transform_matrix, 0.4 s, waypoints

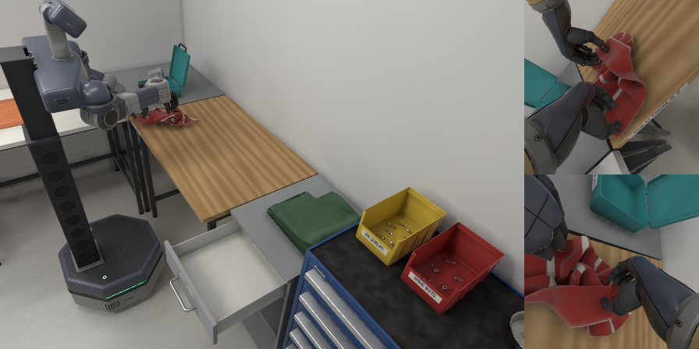R 497 250 856, 7 -30 -95, 52 82 -22, 37, tips 15 21 124, 21 73 125, 4 73 125, -13 74 122, -27 76 110. L 348 320 821, 4 6 -100, -98 21 -2, 29, tips 15 -25 124, 21 -69 125, 4 -69 125, -12 -70 122, -28 -71 110. Base. Camera -90 -1440 1857, 46 62 -63, 83 -55 8
right matrix: -0.849 0.524 0.065 0.497 0.484 0.823 -0.298 0.250 -0.210 -0.221 -0.952 0.856; gripper: 0.037; thumb: 0.015 0.021 0.124; index: 0.021 0.073 0.125; middle: 0.004 0.073 0.125; ring: -0.013 0.074 0.122; little: -0.027 0.076 0.110
left matrix: -0.204 -0.978 0.037 0.348 -0.976 0.206 0.065 0.320 -0.071 -0.023 -0.997 0.821; gripper: 0.029; thumb: 0.015 -0.025 0.124; index: 0.021 -0.069 0.125; middle: 0.004 -0.069 0.125; ring: -0.012 -0.070 0.122; little: -0.028 -0.071 0.110
base: 0.000 0.000 0.000

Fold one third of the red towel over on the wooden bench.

right matrix: -0.849 0.524 0.065 0.497 0.485 0.822 -0.298 0.249 -0.210 -0.221 -0.952 0.851; thumb: 0.015 0.020 0.124; ring: -0.013 0.071 0.122; little: -0.027 0.073 0.110
left matrix: -0.203 -0.978 0.036 0.348 -0.977 0.205 0.065 0.321 -0.071 -0.022 -0.997 0.816; thumb: 0.015 -0.024 0.124; index: 0.021 -0.068 0.125; ring: -0.012 -0.068 0.122; little: -0.027 -0.069 0.110
